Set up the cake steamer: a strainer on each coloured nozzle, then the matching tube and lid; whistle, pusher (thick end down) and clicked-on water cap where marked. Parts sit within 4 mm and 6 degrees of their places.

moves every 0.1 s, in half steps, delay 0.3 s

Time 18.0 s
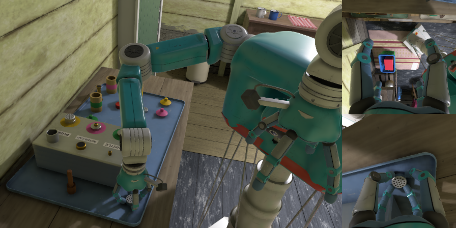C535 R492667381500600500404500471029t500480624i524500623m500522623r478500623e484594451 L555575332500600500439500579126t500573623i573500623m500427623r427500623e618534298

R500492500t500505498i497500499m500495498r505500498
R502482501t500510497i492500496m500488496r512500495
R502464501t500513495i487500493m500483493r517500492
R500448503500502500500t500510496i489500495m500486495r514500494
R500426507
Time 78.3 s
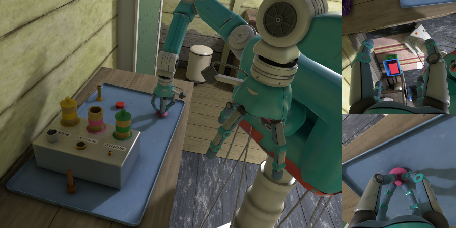C535 R510663493500600500401500486015t500487623i514500623m500515623r485500623e531562544 L541575343500600500456500590126t500573623i573500623m500427623r427500623e596534298

Rt500504497i494500496m500493496r506500496
R500492500t500508495i488500493m500486493r512500493
R500484497t500512493i483500489m500482490r516500489
R494472491t500511494
R486464482r515500491
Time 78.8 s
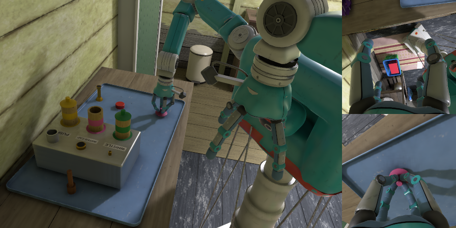C535 R510663493500600500401500486011t500490623i511500623m500514623r488500624e531562544 L541575343500600500456500590126t500573623i573500623m500427623r427500623e596534298

R471456465
R456448449
R446438436
R442434428e451512468
R437432424
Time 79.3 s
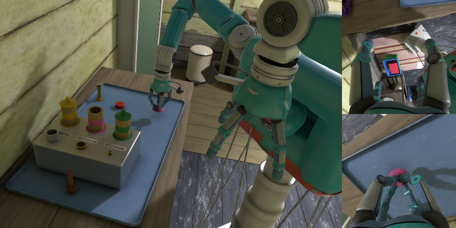C535 R503652486500600500401500486009t500491622i511500623m500513623r489500622e528561543 L541575343500600500456500590126t500573623i573500623m500427623r427500623e596534298

R435430423
R437432424
R437436424
R436438422
R435438420
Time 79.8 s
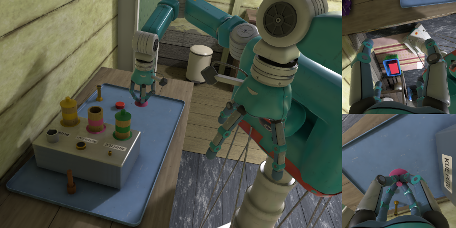C535 R486634465500600500401500486009t500491622i511500623m500513623r489500622e513565530 L541575343500600500456500590126t500573623i573500623m500427623r427500623e596534298

R434442422e452496418
R434448422
R436458422
R442470428
R454488445
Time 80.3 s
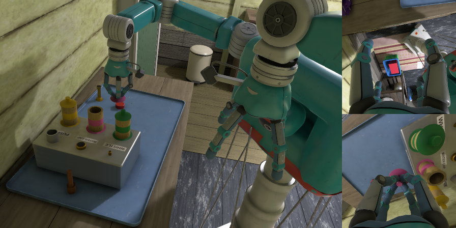C535 R468619443501600500401501486009t500491622i511500623m500513623r489500622e499566508 L541575343500600500456500590126t500573623i573500623m500427623r427500623e596534298

R468502463
R483504482
hold
R502498501
hold
